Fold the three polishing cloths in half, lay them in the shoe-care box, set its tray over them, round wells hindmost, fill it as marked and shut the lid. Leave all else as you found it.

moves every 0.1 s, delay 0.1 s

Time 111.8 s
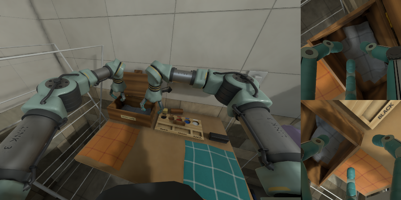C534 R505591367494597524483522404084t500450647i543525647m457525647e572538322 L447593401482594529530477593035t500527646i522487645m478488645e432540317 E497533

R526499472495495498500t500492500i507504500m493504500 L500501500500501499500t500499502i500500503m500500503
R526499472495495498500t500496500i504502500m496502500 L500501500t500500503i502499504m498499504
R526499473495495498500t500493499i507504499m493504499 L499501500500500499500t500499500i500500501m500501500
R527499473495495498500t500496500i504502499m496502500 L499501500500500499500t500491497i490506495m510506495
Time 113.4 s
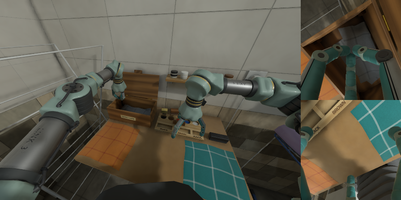C534 R545595331498600503510503401137t500423647i566538647m433538647e612539304 L447596405487595527529477593000t500509645i506497644m493497644e440544319 E497533

R518504485497496499500t500496500i504502500m496502500 L499500498500500499500t500498502i499501502
R513502489 L499500497t500496500i497502500m504502500
R507501493t500498500 Lt500497499i496502498m504502498
R503500496 Lt500495498i494504497m506504497
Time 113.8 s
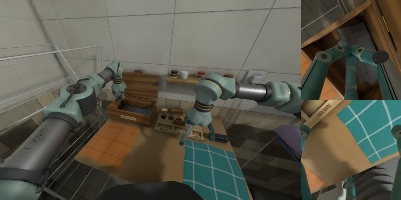C534 R551597327499600500515500401142t500418647i571541647m429541647e617540300 L447597405488596527529477593000t500508647i507496648m493496648e443545319 E497533

R500499498 L498499496500500500500i493504497m506504497
Lt500495498m506503497
hold
hold
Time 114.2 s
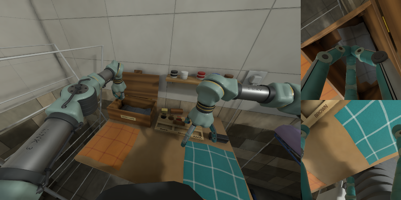C534 R552597326499600500515500401142t500418647i571541647m429541647e617540299 L447597405488596527529478593000t500508647i506497648m493497647e444546319 E497533

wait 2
R498498499
R497498499
hold
R498499499
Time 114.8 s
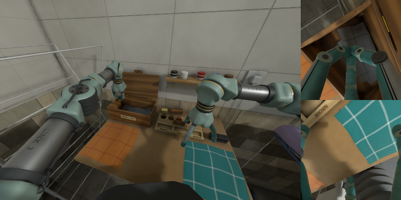C534 R552597326499600500515500401142t500418647i571541647m429541647e617540300 L447597405488596527529478593000t500508647i506497648m493497647e444546319 E497533

hold
Li494504496
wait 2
L498499495i495503497 B500500499
L495499495 B500500497
L492498494500499500500m505503497 B500500495
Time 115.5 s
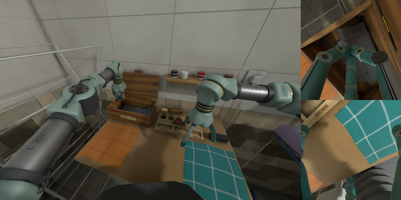C534 R552597326499600500515500401142t500418647i571541647m429541647e617540300 L447597405488596527529478593000t500508647i506497647m493497647e443545319 E497533

L489499493 B499499494
L486499492500498500500 B499499492
L482499491500497500500 B499499489
L480499491500497500500 B499499487
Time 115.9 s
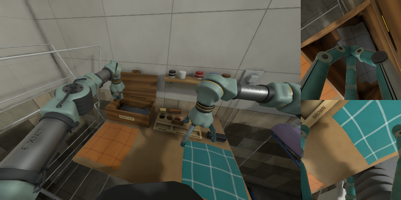C534 R552597326499600500515500401142t500418647i571541647m429541647e617540299 L443597404487596526528478593000t500508647i506497647m493497647e437544319 E497533

L476499491500497500500 B498499486
L474499490500496500500 B498499484
L471498489500496500500 B498498483
L470499488500495500500 B498498481
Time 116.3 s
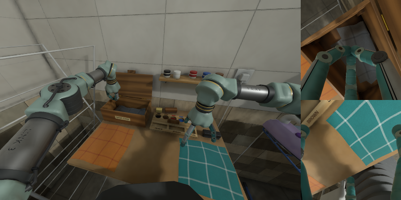C534 R552597326499600500515500401142t500418647i571541647m429541647e618540299 L435597402486596526524478595000t500508647i506497647m493497647e428543317 E497533

L468499487500495500500t500496498 B498498480
L467499486500495500500 B498498479
L464499485500495500500 B498498478
L463499485500495500500 B498499477
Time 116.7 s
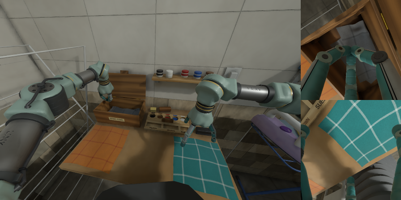C534 R552597326499600500515500401142t500418647i571541647m429541647e617540300 L425597399485596525519478596000t500508647i506497647m493497647e419542314 E497533

L462499484500494500500 B498498476
L461499483500494499500 B498498476
L462498482500494500500 B498498476
L463498481500494500500 B497498476
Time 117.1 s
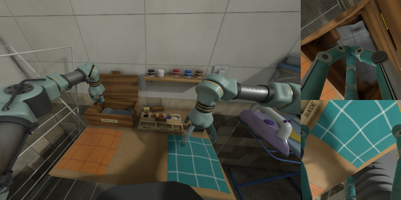C534 R552597326499600500515500401142t500418647i571541647m429541647e618540299 L410597393483596524511478597000t500508647i506497647m493497647e406541309 E497533

L462499481500494500500i495504497 B497498475
L463499480500494500500 B497498475
L464499480500494500500 B498498476
L465499480500494500500 B498498477
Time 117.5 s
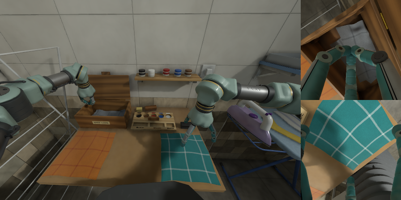C534 R552597326499600500515500401142t500418647i571541647m429541647e618540299 L397597387481596523504478597000t500508647i506497647m493497647e397541304 E497533

L466499480500494500500m504503497 B498498477
L468498480500495500500t500496497 B498498478
L470498480500495500500 B498498479
L472498480500495500500 B498498480
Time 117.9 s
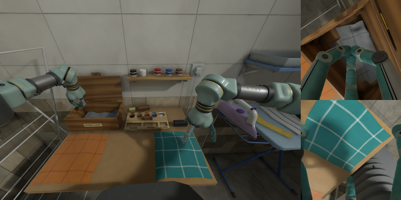C534 R552597326499600500515500401142t500418647i571541647m429541647e618540299 L386597381480596522498478597000t500508647i506497647m493497647e389541297 E497533

L473499481500495500500t500496498i496503497 B498499482
L476499483500496500500 B498499483
L478499484500496500500 B498499485
L481499485500497500500 B499499486
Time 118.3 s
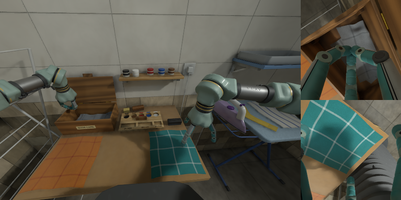C534 R552597326499600500515500401142t500418647i571541647m429541647e618540299 L376597375479596520492478597000t500509647i506497647m493497647e383541292 E497533

L484498487500497500500 B499499488
L486499489 B499499490
L488498490500498500500 B499499492
L491498492500498500500 B500499494
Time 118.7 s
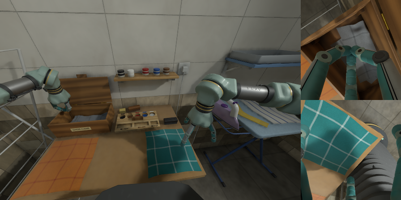C534 R552597326499600500515500401142t500418647i571541647m429541647e617540300 L370597371478596520489478597000t500509647i506497647m493497647e379541288 E497533

L494498494 B500500496
hold
hold
hold
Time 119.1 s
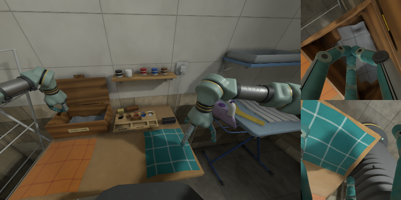C534 R552597326500600500515500401142t500418647i571541647m429541647e617540300 L368597369478596519488478597000t500509647i506497647m493497647e378541287 E497533

hold
hold
L501501499
L500505500499500500500
L499511501498500500500
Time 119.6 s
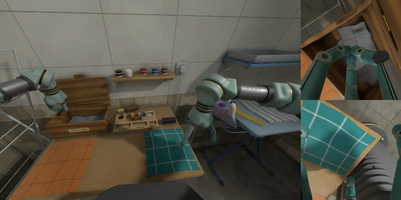C534 R552597326500600500515500401142t500418647i571541647m429541647e617540300 L368598369478596519488478597000t500509647i506497647m493497647e378541287 E497533

L498515502498500500500
L498520503497500499500
L498522503497500499500
L498524503496499499500
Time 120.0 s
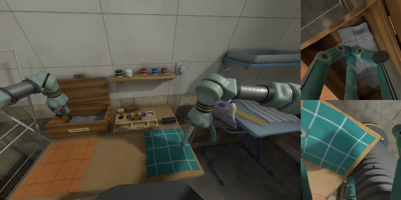C534 R552597326500600500515500401142t500418647i571541647m429541647e617540300 L367604370479597515488482598000t500509647i506497647m493497647e381545290 E497533

L498524503497499500500
L499524503497500500500m505503497
L500524502497500499500
L500524501497500499500
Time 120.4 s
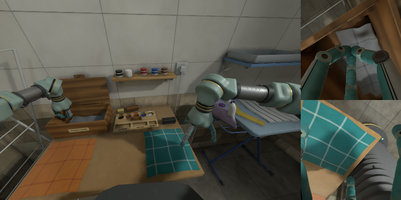C534 R552597326500600500515500401142t500418647i571541647m429541647e617540300 L367613372480597511487486598000t500509647i506497647m493497647e384550294 E497533

L500524501496500499500
L500523501497499499500
L501520501497500499500i496502497
L500515500
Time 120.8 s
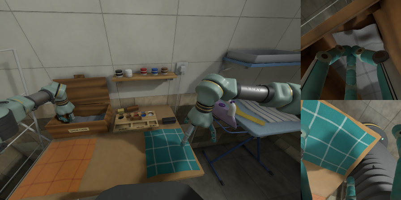C534 R552597326500600500515500401142t500418647i571541647m429541647e617540300 L366622373481598507486490599000t500509647i506497647m493497647e388555299 E497533

L501511499
L500505498499500500500
hold
L501499498
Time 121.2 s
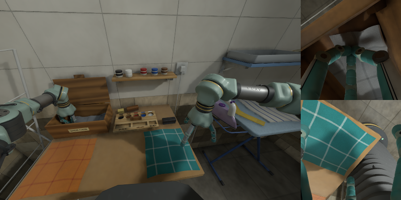C534 R552597326500600500515500401142t500418647i571541647m429541647e617540300 L366625373482598505486492599000t500508647i507497646m493497646e390557300 E497533

hold
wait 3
L501499498
L501500498
hold
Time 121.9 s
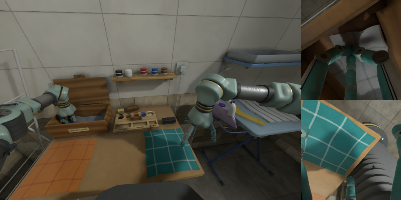C534 R552597326500600500515500401142t500418647i571541647m429541647e617540300 L366626373481598505486492599000t500508647i507497646m493497646e390557300 E497533

L501500498
L500500498
L500500498
L500500498
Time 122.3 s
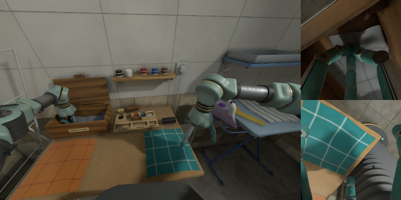C534 R552597326500600500515500401142t500418647i571541647m429541647e617540300 L366626373481598505486492599000t500508647i507497646m493497646e390558300 E497533

L501500497
L502500496
L503500494i495503498
L504500493t500487493i484509490m516509490
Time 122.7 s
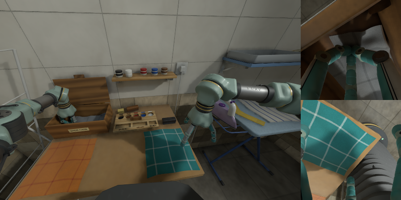C534 R552597326500600500515500401142t500418647i571541647m429541647e617540300 L366627372481598505486492599000t500508647i507497646m493497646e389558300 E497533

L505500492t500478486i473515478m527515478
L505500491t500474481i468518471m531518471
L506500491t500474482m531517472
L506500490
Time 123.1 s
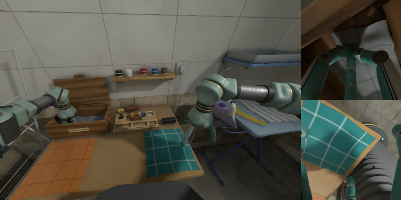C534 R552597326500600500515500401142t500418647i571541647m429541647e617540300 L368627370481598505487492599000t500507646i505498646m495498646e386557297 E497533

L506501490
L506501490
L506501490
L506501490
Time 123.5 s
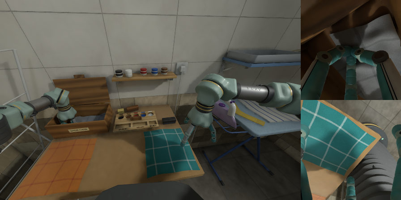C534 R552597326500600500515500401142t500418647i571541647m429541647e617540300 L369628368481598506487492599000t500507646i505498646m495498646e384556295 E497533

L506501490
L506501490
L506501490
L505501491
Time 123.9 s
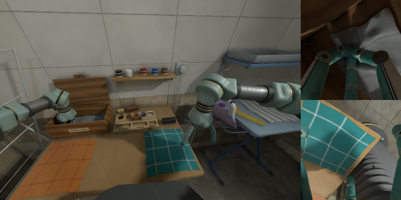C534 R552597326500600500515500401142t500418647i571541647m429541647e617540300 L372628365481598506487492599000t500507646i505498646m495498646e381556291 E497533

L504502492
L503501494
hold
Lt500474483
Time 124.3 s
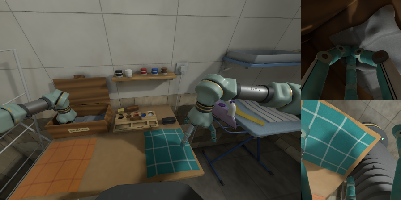C534 R552597326500600500515500401142t500418647i571541647m429541647e617540300 L372628363481598506486492599000t500507646i505498646m495498646e379555290 E497533

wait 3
L501497498
L502491498
L502483499500499499500
L504477500
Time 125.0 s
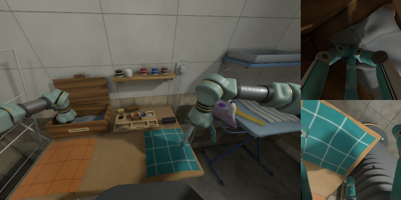C534 R552597326500600500515500401142t500418647i571541647m429541647e617540300 L373626363482598505486492599000t500506646i505498646m495498646e379554290 E497533

L507479501500499498500
L511486502500500497500
L517492504500500495500
L524495505500500494500
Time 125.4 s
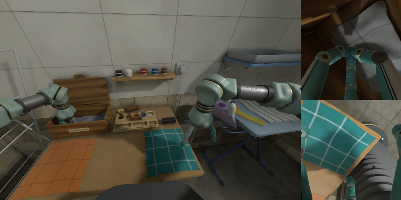C534 R552597326500600500515500401142t500418647i571541647m429541647e617540300 L376620364485599505485492599000t500506646i505498646m495498646e380551291 E497533

L531496505500500494500
L535496505501500494500t500480487i474515480m525514480
L539496506501500493500t500486491i482511487m518510487
L539497506501500493500t500493496i490506494m510506494
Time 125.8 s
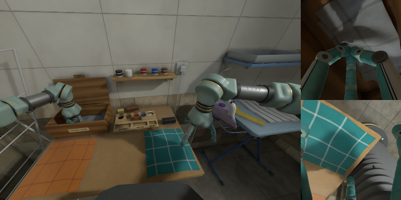C534 R552597326500600500515500401142t500418647i571541647m429541647e617540300 L386620366491599506485493599000t500507646i505497646m495498646e382551292 E497533

L539498506500501493500t500498499i497503498m503502498
L536498505500501494500t500498498m503502498
L532500504500500494500
L526502503501500494500i496503497
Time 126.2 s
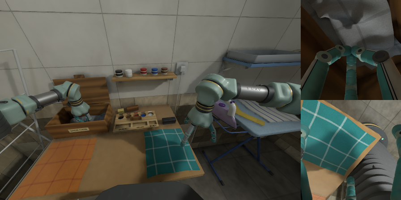C534 R552597326500600500515500401142t500418647i571541647m429541647e617540300 L399619368499600506485494599000t500509647i506497647m493497647e385552295 E497533

L520509502501500494500
L515515501501500495500
L511517500
L507515500501500498500
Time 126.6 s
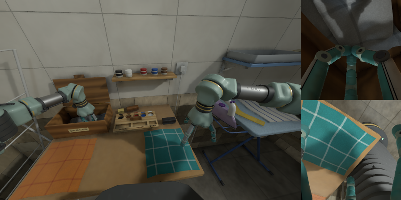C534 R552597326500600500515500401142t500418647i571541647m429541647e617540300 L407624369506600507484494599000t500509646i506498646m493498646e386556297 E497533

L504508500
L502503499
hold
hold
hold
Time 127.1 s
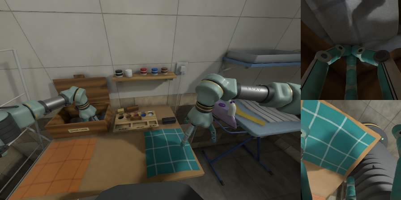C534 R552597326500600500515500401142t500418647i571541647m429541647e617540300 L408626370507599508484494599000t500509646i506498646m493498646e386558297 E497533

hold
hold
L500499500
hold
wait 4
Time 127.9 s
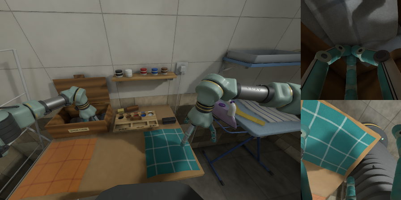C534 R552597326500600500515500401142t500418647i571541647m429541647e617540300 L408627370507599508484494599000t500509646i506498646m493498646e387558297 E497533

L500499499
L500500499
hold
L501501498
hold
Lt500495499i495503498
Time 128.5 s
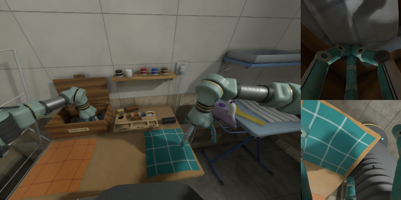C534 R552597326500600500515500401142t500418647i571541647m429541647e617540300 L408627370507599508484494599000t500509646i507498646m493498646e387558297 E497533

L500500499t500486493i484509489m516509489
L501500500t500477486i473515478m527515478
L502500501t500473482i468517472m531517472
L504499502
L504499503
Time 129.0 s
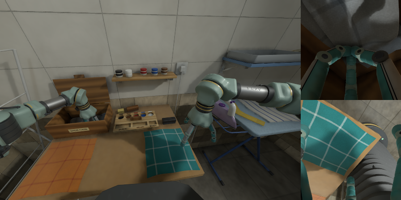C534 R552597326500600500515500401142t500418647i571541647m429541647e617540300 L408627371507599508484494599000t500507646i505498646m495498646e387558298 E497533

L505499505
L506499506m531517473
L507499506
L506499506
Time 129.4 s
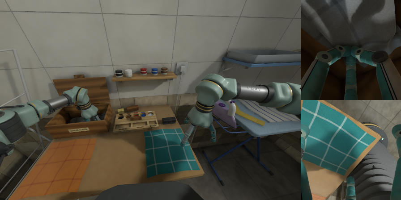C534 R552597326500600500515500401142t500418647i571541647m429541647e617540300 L409627373507599507484494599000t500506646i505498646m495498646e390558300 E497533

L506499506
L506499507
L506499506
L507499506
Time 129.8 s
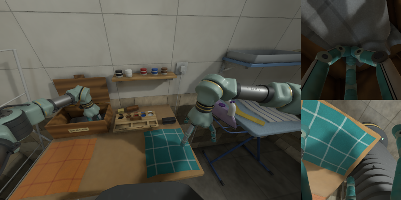C534 R552597326500600500515500401142t500418647i571541647m429541647e617540300 L411627375507599507484494599000t500506646i505498646m495498646e392559302 E497533

L506499506
L505498505
L504499504
L504499502
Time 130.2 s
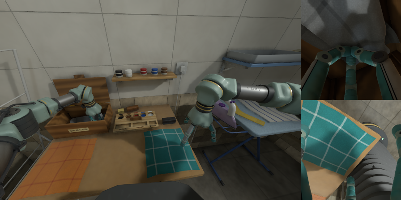C534 R552597326500600500515500401142t500418647i571541647m429541647e617540300 L413627377507599507484494599000t500506646i505498646m495498646e395559304 E497533

hold
hold
L500499499
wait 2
L500495498
L500490498
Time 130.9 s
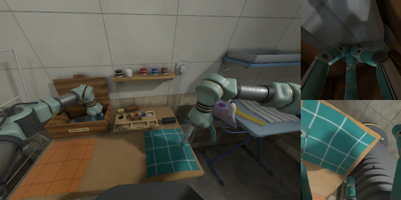C534 R552597326499600500515500401142t500418647i571541647m429541647e617540300 L414627378507599508484494599000t500506646i505498646m495498646e396559305 E497533

L499482497
L498476496t500477485i471517476m529516476
L497470495500501500500i471516476
L496466494t500476484i470517474m529517474
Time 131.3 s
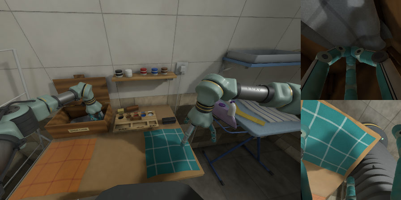C534 R552597326500600500515500401142t500418647i571541647m429541647e617540300 L413622378507599508484493599000t500507646i505498646m495498646e395555303 E497533

L495464492500501501500t500483489i478512482m522512482
L493464491500500503500t500495496i493504494m507504494
L491465489t500510500i509495500m491495500
L491465488499500503500t500506500i506497500m494497500
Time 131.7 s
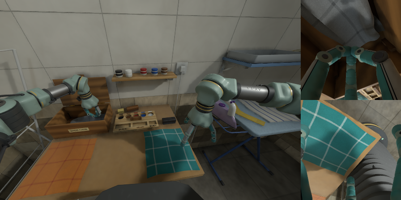C534 R552597326500600500515500401142t500418647i571541647m429541647e617540300 L411610375505600508485493599000t500508646i506497646m494497646e392547301 E497533

L492466487499500503500t500512501i512493501m488493501
L493467486499500503500t500505501i507496501m493496501
L494471484499500503500t500511501i511493501m489493501
L495475483498500502500t500504500i504497500m496497500
